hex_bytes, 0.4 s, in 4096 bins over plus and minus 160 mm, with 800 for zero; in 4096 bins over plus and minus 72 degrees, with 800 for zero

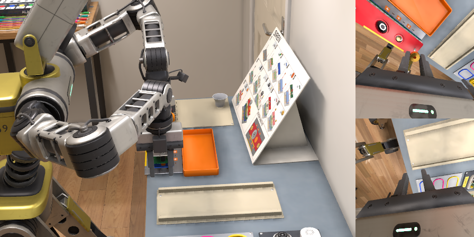R -76 781 1201, 0 100 0, 100 0 7, 34. L -82 777 1401, 0 100 0, 42 0 -91, 25. Base. Camera 912, -2 47 88, 100 5 0

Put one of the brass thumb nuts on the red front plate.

800800800800800800B0A7FE7FE9378077FF800D6D800800800
